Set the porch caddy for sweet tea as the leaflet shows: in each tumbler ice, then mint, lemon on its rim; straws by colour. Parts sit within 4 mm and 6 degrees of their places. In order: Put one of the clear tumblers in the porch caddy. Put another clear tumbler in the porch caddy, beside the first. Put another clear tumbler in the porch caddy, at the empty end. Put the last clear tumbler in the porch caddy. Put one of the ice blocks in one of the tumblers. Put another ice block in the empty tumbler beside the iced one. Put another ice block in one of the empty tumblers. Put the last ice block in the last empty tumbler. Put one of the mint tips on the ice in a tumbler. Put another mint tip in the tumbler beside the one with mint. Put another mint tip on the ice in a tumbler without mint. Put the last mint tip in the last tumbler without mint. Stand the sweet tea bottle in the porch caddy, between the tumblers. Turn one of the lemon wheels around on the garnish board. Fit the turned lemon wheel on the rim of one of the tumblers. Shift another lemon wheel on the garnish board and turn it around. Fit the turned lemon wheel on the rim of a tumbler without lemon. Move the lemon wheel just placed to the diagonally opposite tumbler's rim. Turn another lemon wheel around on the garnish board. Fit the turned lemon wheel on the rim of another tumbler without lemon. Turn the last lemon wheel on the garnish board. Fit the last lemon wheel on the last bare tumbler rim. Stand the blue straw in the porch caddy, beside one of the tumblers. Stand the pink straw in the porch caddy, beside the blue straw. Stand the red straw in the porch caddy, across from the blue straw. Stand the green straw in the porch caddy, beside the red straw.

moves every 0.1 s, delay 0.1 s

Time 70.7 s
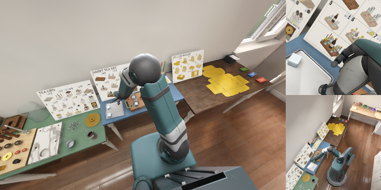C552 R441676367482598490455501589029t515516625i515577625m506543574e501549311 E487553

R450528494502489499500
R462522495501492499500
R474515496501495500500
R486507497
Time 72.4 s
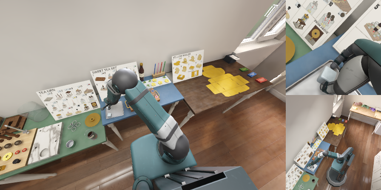C552 R420693364486598490441500581020t515523625i515572625m506543574e482567318 E487553

Rt500505500i500495500
Rt500505500
Rt500503499i500498499
Rt501504499i501496499m500500498
R501498500t501505499i501494499m500500497
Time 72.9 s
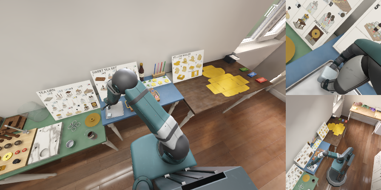C552 R419693364486598490441500581015t515527625i515568626m506543574e482567317 E487553

R501490500m500500497
R501479501m500500497
R505467503500501500500
R513458506500502500500
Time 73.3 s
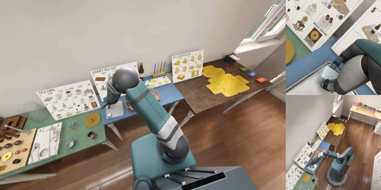C552 R420689364486598490441500581014t515526625i515568626m506544571e484564316 E487553

R529455512500505500500
R542456518500508500500m500500499
R550460522500510500500
R554464524500512500500
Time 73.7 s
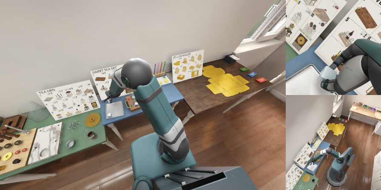C552 R431671369485598491447499585014t515526625i515568626m507544569e496552311 E487553

R557468525499512499500
R559470526499513499500
R561474528500514499500
R562478528500514499500
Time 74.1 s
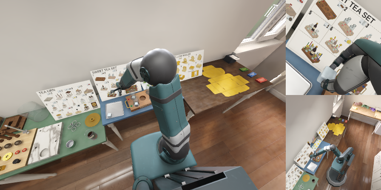C552 R453656379483598494463500593014t515526625i515568626m507544569e511542306 E487553

R564483529500514499500
R565487529500515499500
R567492530500516500500
R567497530500515500500
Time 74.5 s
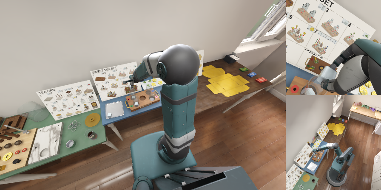C552 R479649390482598497484500599014t515526625i515568626m507544569e522539303 E487553

R566502529500515499500
R563507527500514499500
R551515522500511499500
R537521516501507499500
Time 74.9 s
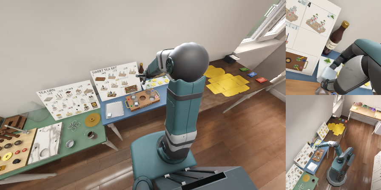C552 R504649401482598501505500600014t515526625i515568626m507544569e528540307 E487553

R521526508501504499500
R509528503
R504524501
R502518500
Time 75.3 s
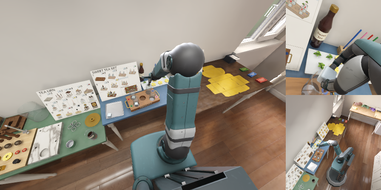C552 R513659405483598502512500599014t515526625i515568626m507544569e529544315 E487553

R501510499
hold
hold
hold
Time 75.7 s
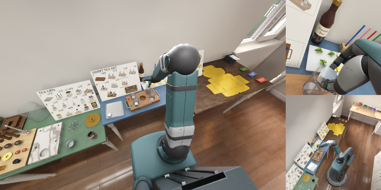C552 R514664405483598502512500599014t515526625i515568626m507544569e529546318 E487553

Rt500503499i500498499
Rt500499500i500499500
R500500500t500498500i500502500
Rt500496500i500504500
Rt500493500i500507500m500500501
Rt500495500i500505500m500500502
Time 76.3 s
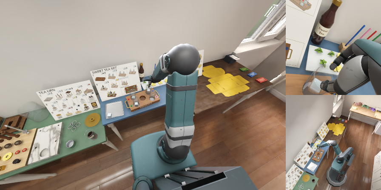C552 R514664405483598502512500599019t515523625i515571625m507544569e529546318 E487553

Ri500502500m500500504
Rm500500504
R500494500
R500483500
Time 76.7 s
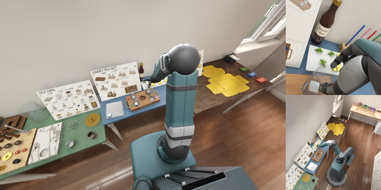C552 R514664405483598502512500599025t515519625i515574626m507543573e529546318 E487553

R497473498500499500500t500497500i500503500m500500501
R492469494500496498500
R480473487501490496500
R465482477502483493500
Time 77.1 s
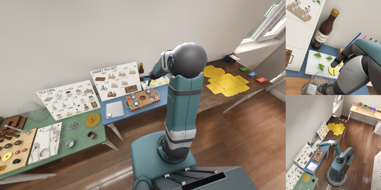C552 R512653404485599502507499600028t515517625i515577626m507543574e530542311 E487553

R453492469504477491500
R446499463505473490500
R442505461505471490500
R441510460505470490500
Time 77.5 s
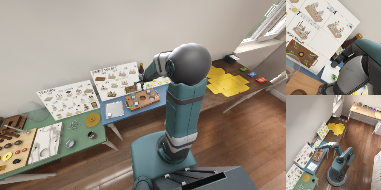C552 R493650391497600505472494596029t515517625i515577626m507543574e526538302 E487553

R441515460506470490500
R441518459507470491500
R442522459507471492500
R444526460507471493500
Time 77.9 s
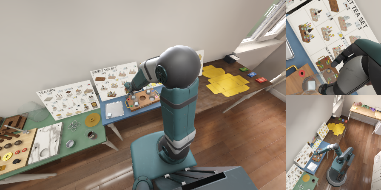C552 R470656375507599516433493574029t515517625i515577626m507543574e519538299 E487553

R446530461508472493500
R447533461508473494500
R449535461508474494500
R450537462509474495500
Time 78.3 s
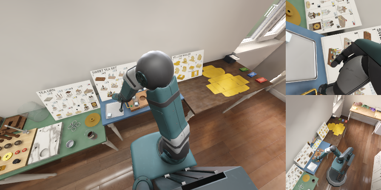C552 R449669360509595530409495541029t515517625i515577626m507543574e507543302 E487553

R454538464509476496500
R459537468508479496500
R466531473506483497500
R475523479504488499500
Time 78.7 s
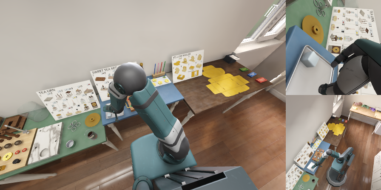C552 R432683348504590544400499509029t515517625i515577626m507543574e490553305 E487553

R485514486503493500500
R493506493
R498501497500499500500
R499500499
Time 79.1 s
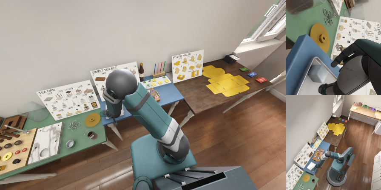C552 R426688344500588547400500500029t515517625i515577626m507543574e483558305 E487553

hold
R500503500
R500507500
R499510500
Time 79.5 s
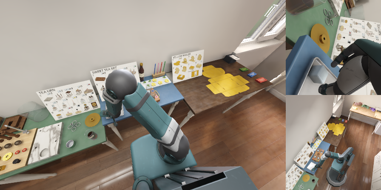C552 R426689344500588547400500500029t515517625i515577626m507543574e482559305 E487553

R499511500
R500508500t500507500i500495500
hold
Rt500507500i500495500
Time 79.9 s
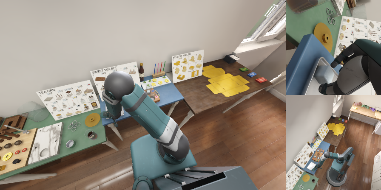C552 R426693344500588547400500500025t515520625i515575626m507543574e480562307 E487553

Rt500506500i500495500
Rt500505500i500495500
Rt500505500i500494500
R500500500t500503500i500497500
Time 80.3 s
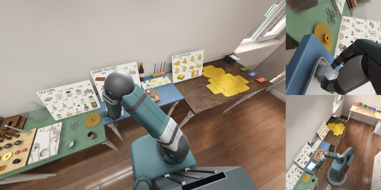C552 R426693344500588547400500500015t515527625i515569626m507543574e480562307 E487553

Rt500504499i500496499m500500499
R500495500m500500497
R500486500t500507499i500494499
R503473501m500500497
R509461504500502500500m500500497
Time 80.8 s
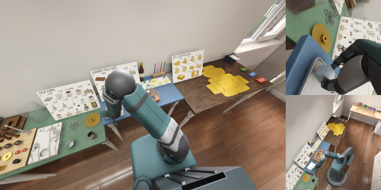C552 R426689344500588547400500500014t515527625i515568626m507544571e481560306 E487553

R521456509500505500500
R536456516500508500500
R547458522500510500500
R553461525500512499500
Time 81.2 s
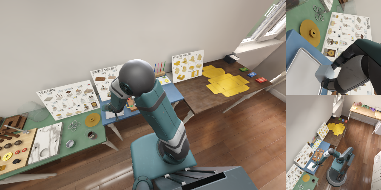C552 R439669349504588547401499510014t515528625i515569626m507544569e501544299 E487553

R556466527500513499500
R558469528500515499500
R560472530500516499500
R562476531500517499500
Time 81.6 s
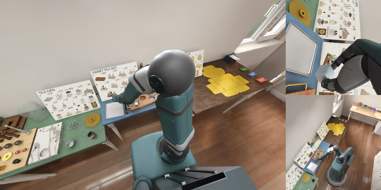C552 R460657358512588545404499528014t515528625i515569626m507544569e514537293 E487553

R564481531500517499500
R565484531500518499500
R566489532500518499500
R567494532501519499500
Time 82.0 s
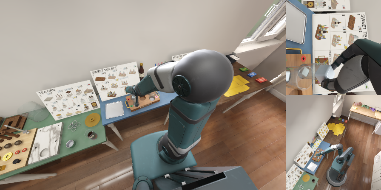C552 R488648371524589539415500553014t515528625i515569626m507544569e527534286 E487553

R567500532501519499500
R567504531500518499500
R559510527500515499500
R545517521501511499500
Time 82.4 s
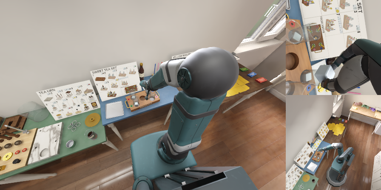C552 R511649382533589533429500571014t515528625i515569626m507544569e530534289 E487553

R530524513501507499500
R516528506
R507527502
R503522501
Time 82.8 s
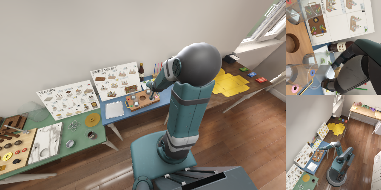C552 R521659386536588530436500576014t515528625i515569626m507544569e530537300 E487553

R501514500
R501506500
hold
hold
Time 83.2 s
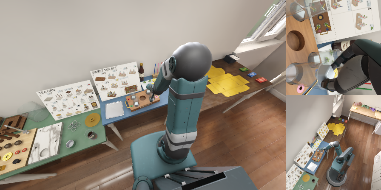C552 R521664386536588530436500577014t515528625i515569626m507544569e529540307 E487553

hold
Rt500503499i501497499
Rt500499500i500499500
Rt500498500i500502500
Rt500496500i500504500
Rt500491499i500509499m500500501
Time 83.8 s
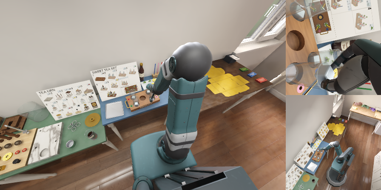C552 R521664386536588530436500577016t515526625i515570626m507544569e529540307 E487553

Rt500493499i500505499m500500502
Ri500501500m500500504
Rt501500500m500500504
R500496500
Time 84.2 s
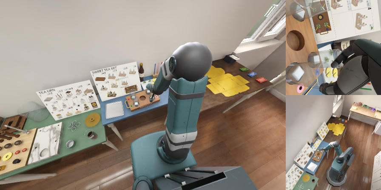C552 R521664386536588530436500577026t514519624i515576625m507543571e529540307 E487553

R500489500
R500488500
R500493500
hold
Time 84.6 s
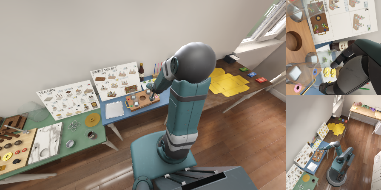C552 R521661386536588531436500577024t515520625i515574626m507543574e530538304 E487553

hold
hold
R500492500
R500482500
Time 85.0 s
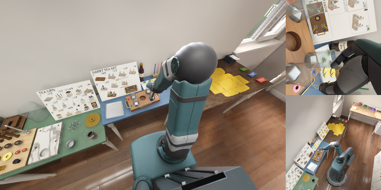C552 R521660386536588530436500577024t515520625i515574626m507543574e530538303 E487553

R500473500
R500470500
R500474500
R501481500
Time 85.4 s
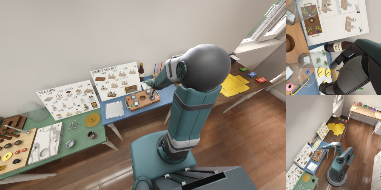C552 R521650386536588531436500576024t515520625i515574626m507543574e531535294 E487553

R501490500
hold
hold
hold
